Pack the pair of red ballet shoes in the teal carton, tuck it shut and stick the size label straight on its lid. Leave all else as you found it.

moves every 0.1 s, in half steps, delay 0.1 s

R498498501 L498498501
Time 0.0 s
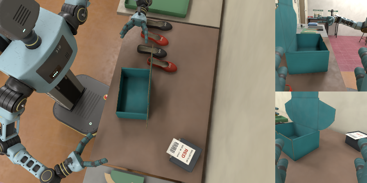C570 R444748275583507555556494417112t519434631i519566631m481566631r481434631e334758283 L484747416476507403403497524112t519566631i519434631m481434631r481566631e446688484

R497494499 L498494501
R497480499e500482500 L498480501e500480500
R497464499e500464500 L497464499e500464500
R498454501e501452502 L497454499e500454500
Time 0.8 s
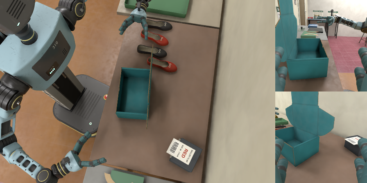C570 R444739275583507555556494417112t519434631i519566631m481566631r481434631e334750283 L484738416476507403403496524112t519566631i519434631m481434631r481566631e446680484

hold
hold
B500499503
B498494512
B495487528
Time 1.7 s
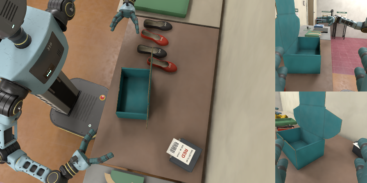C570 R452739279572507569569494428112t519434631i519566631m481566631r481434631e343750269 L467738426493507400400497507112t519566631i519434631m481434631r481566631e418680486

B490469566
B491471561
B492476551
B494482538
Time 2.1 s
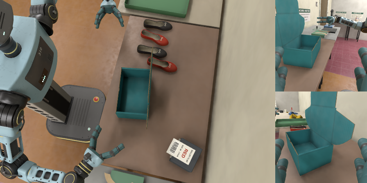C570 R460739286558507581582494442112t519434631i519566631m481566631r481434631e355750255 L448738433511507401401497488112t519566631i519434631m481434631r481566631e389680483

B496490522
hold
hold
hold
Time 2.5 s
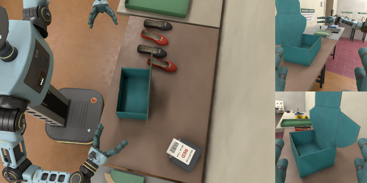C570 R462739288555507583584494446112t519434631i519566631m481566631r481434631e358750253 L444738434515507401401496484112t519566631i519434631m481434631r481566631e383680481

hold
hold
hold
L504500498501498497500
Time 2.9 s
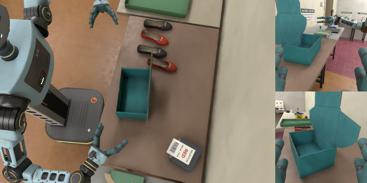C570 R462739288555507583584494445112t519434631i519566631m481566631r481434631e357750253 L444738434515507401401496485112t519566631i519434631m481434631r481566631e383680482

L524502499502490495500
L554502500504478487500
L589502503505462479500
L623500508509448473500
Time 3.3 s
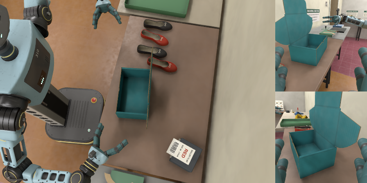C570 R462739288555507583584494445112t519434631i519566631m481566631r481434631e358750253 L453739434527507404404504473112t519566631i519434631m481434631r481566631e383682482

L651496520512436474500
L672492535515424477500
L680490551516416483500
L674492561517414494500
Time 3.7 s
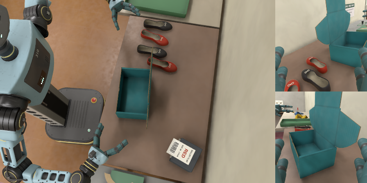C570 R462739288555507583584494445112t519434631i519566631m481566631r481434631e358750253 L484738440565508424425520437112t519566631i519434631m481434631r481566631e385690483

L658500566515416508500
L634512563513422522500
L606524546510432538500
L576532522506448548500
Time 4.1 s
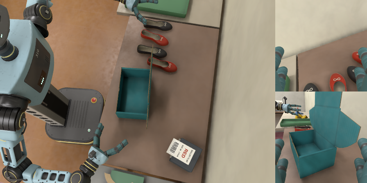C570 R462739288555507583584494445112t519434631i519566631m481566631r481434631e357750253 L510740452591521463459521411112t519566631i519434631m481434631r481566631e390700483

L547536496505466555500
L524534472503482559500e545536487
L501528453502496557500e544526485
L486520440502506553500e546516484
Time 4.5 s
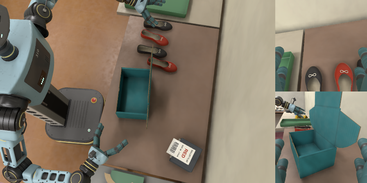C570 R462739288555507583584494445112t519434631i519566631m481566631r481434631e357750253 L516748450582552477468510406112t519566631i519434631m481434631r481566631e398707481

L477512440500514545500
L476504447499514534500
L479500463498512523500
L487498479
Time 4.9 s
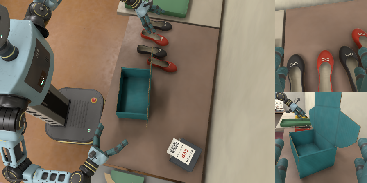C570 R462739288555507583584494445112t519434631i519566631m481566631r481434631e357750253 L512750440566569471459501409112t519566631i519434631m481434631r481566631e403708479

hold
L496498497501502502500
hold
hold
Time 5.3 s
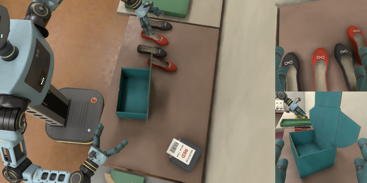C570 R462739288555507583584494445112t519434631i519566631m481566631r481434631e357750253 L512750439564571470458500409112t519566631i519434631m481434631r481566631e404709479

hold
hold
hold
L496498500
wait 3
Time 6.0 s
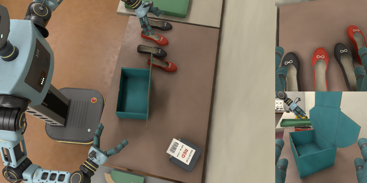C570 R462739288555507583584494445112t519434631i519566631m481566631r481434631e357750253 L511750439564571470458500409112t519566631i519434631m481434631r481566631e403708479

R506498499498496501500t500506500i500494500m500494500r500506500 L498506501t500494500i500506500m500506500r500494500
R517496498495494503500t500512500i500488500m500488500r500512500 L500514500t500488500i500512500m500512500r500488500
R531492496489488505500t500512500 L499528498t500488500i500512500m500512500r500488500
R547490495484482508500t500511500i500489500m500489500r500511500 L499538498t500489500i500511500m500511500r500489500
R563486491480476510500t500511500i500489500m500489500r500511500 L497546499t500489500i500511500m500511500r500489500
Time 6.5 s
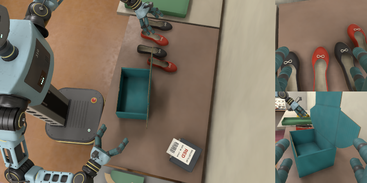C570 R466738288550512586587494450093t519446631i519555632m481555632r481445632e366747248 L512753439564571470458500409093t519554631i519445631m481445631r481555631e404710479

R573484490477474512500t500511500i500489500m500489500r500511500 L498546501t500489500i500511500m500511500r500489500
R577482488473474513500t500511500i500490500m500490500r500510500 L498538501t500489500i500511500m500511500r500489500
R579482487473474513500t500511500i500490500m500490500r500510500 L498526501t500490500i500511500m500511500r500489500
R580482489472472512500t500511500i500489500m500489500r500511500 L497514499498500501500t500496500i500509500m500509500r500491500
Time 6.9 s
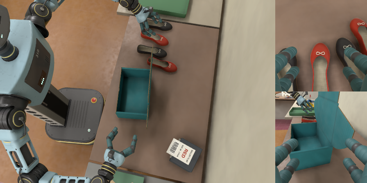C570 R479736286533527590594494467067t519460631i519543632m481543632r481457632e389738245 L512761439564571470458500409067t519541631i519457631m481457631r481543631e404711478

R579482492472472512500t500505500i500489500m500489500r500511500 Lt500496500i500504500m500504500r500496500
R572482493474474511500t500504499i500496499m500496499r500504499 Lt500499500
R563484495477478512500t500501499 Lt500493499i500509499m500509499r500492499
R547486499482484509500t500506499i500493499m500493499r500507499 Lt500499500i500501500m500501500r500499500
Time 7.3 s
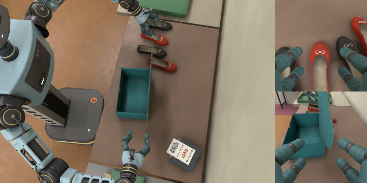C570 R493734284515543589599497484050t519468631i519533631m481533631r481466631e413725253 L512762439564571470458499409057t519536631i519463631m481463631r481537631e404712478

R530490501487488504500t500501500i500499500m500499500r500501500 Lt500494499i500510499m500510499r500490499
R514494502492494502500t500505500i500491499m500491499r500509499 Lt500502500i500498500m500498500r500502500
R503498501t500498500i500501500m500501500r500499500
Ri500501500m500501500r500499500 L497498499
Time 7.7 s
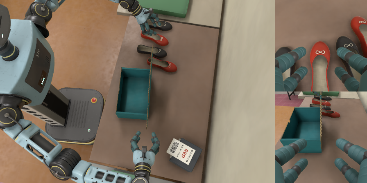C570 R498733284507550587600500491041t519472631i519529631m481529631r481471631e421717258 L512762439564571470458499409048t519533631i519469631m481469631r481532631e404712478

hold
hold
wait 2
R496498500
R494498501
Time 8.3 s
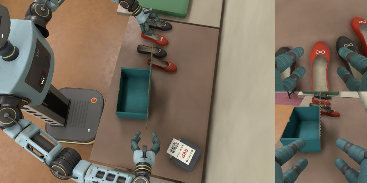C570 R498733284508550586600500491046t519469631i519531631m481531631r481469631e421717258 L512762439564571470458499409053t519535631i519465631m481465631r481535631e404712478

hold
hold
hold
L500506500
L500516500
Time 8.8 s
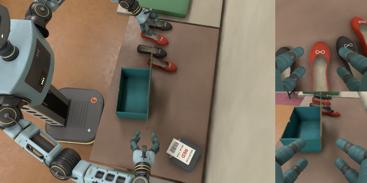C570 R498733284508550586600500491046t519469631i519531631m481531631r481469631e420718257 L512762439564571470458499409053t519535631i519465631m481465631r481535631e404712478

L502534499500498500500
L504546500
L506556499
L506558499
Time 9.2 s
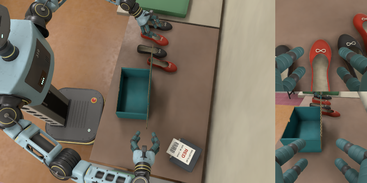C570 R498733284508550586600500491046t519469631i519531631m481531631r481469631e420718257 L513769439564571470458499409053t519535631i519465631m481465631r481535631e406715477

L505552497
L504542498
L503528496
L501518497
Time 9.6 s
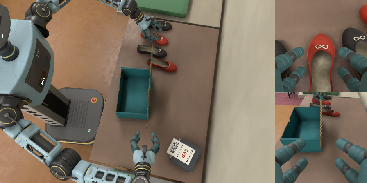C570 R498733284508550586600500491046t519469631i519531631m481531631r481469631e420718257 L514778438564571470458499409053t519535631i519465631m481465631r481535631e408719475

hold
hold
hold
Lt500494500i500506500m500506500r500494500
Lt500488500i500512500m500512500r500488500
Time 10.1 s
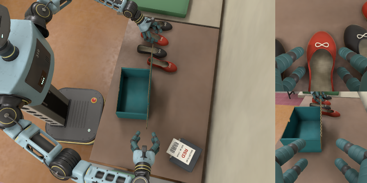C570 R498733284508550586600500491046t519469631i519531631m481531631r481469631e420718257 L514780438564571470458499409053t519535631i519466631m481466631r481535631e408719475

Lt500488500i500512500m500512500r500488500
Lt500499500i500502500m500502500r500498500
Lt500499499i500505498m500507498r500493498
Lt500495497i500511495m500515495r500485495
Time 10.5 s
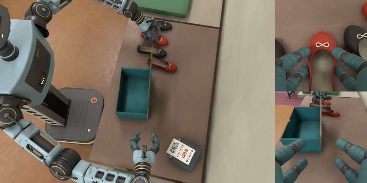C570 R498733284508550586600500491046t519469631i519531631m481531631r481469631e420718257 L514780438564571470458499409035t519525631i519475631m481471632r481529632e408719475

Lt500489496i500517494m500521493r500479493
hold
Lt500496499i500507498r500481494
hold
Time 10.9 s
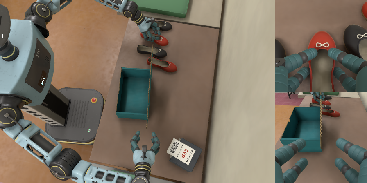C570 R498733284508550586600500491046t519469631i519531631m481531631r481469631e420718257 L514780438564571470458499409010t519516627i519490626m481474630r481526631e408719475

hold
hold
hold
hold
Lm500517495
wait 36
L496492500
L494484501
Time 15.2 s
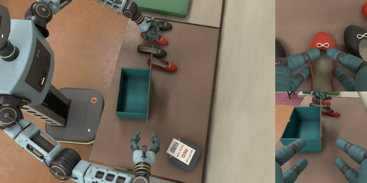C570 R498733284508550586600500491046t519469631i519531631m481531631r481469631e420718257 L514780438564571470458499409009t519516627i519491626m481475630r481525630e408719475

L488470499501502497500
L480458496501504497500
L466448486503510496500
L453442474502518495500
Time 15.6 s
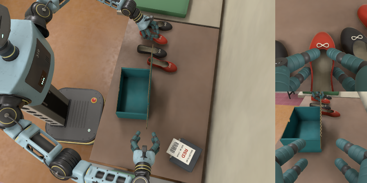C570 R498733284508550586600500491046t519469631i519531631m481531631r481469631e420718257 L511773438564570469456501410009t519516627i519491626m481475630r481525630e405715477

L443440457503528492500
L434440444504536489500
L432442431505540488500
L434444421507542487500
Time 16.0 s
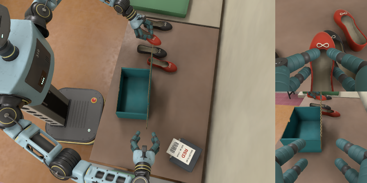C570 R498733284508550586600500491046t519469631i519531631m481531631r481469631e420718257 L501763428561567459440506420009t519516627i519491626m481475630r481525630e398708481

L441448413507544487500
L449450407506544486500
L455454402506542486500
L463458395504542487500
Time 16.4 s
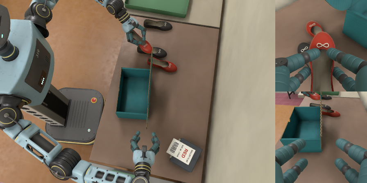C570 R498733284508550586600500491046t519469631i519531631m481531631r481469631e421718257 L491754412555565447423515439009t519516627i519491626m481475630r481525630e397707482

L470462390507542487500
L476468385507542487500e555534475
L483472381506542486500
L488478378506540486500
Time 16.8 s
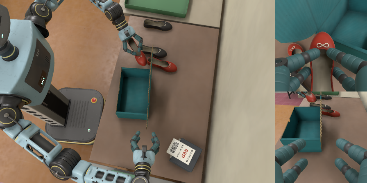C570 R498733284508550586600500491046t519469631i519531631m481531631r481469631e420718257 L487748391545564437411524461009t519516627i519491626m481475630r481525630e406712478

L492486377507540487500
L494492376509538487500
L495498375509538487500
L498502376509536487500
